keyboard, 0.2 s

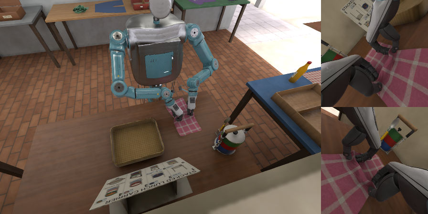R 124 853 573, 0 100 0, 74 0 -67, 3, tips 16 36 120, 21 53 121, 5 55 122. L 216 852 623, 0 100 0, -2 0 100, 13, tips 16 -29 122, 20 -58 122, 4 -57 123. Base. Camera 1664, 1 79 62, 100 -1 0

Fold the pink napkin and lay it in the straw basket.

R> x3 thumb 0 2 0 index 0 -2 0 middle 0 -3 0 L> x13 thumb 0 -4 -1 index 0 4 -1 middle 0 3 0
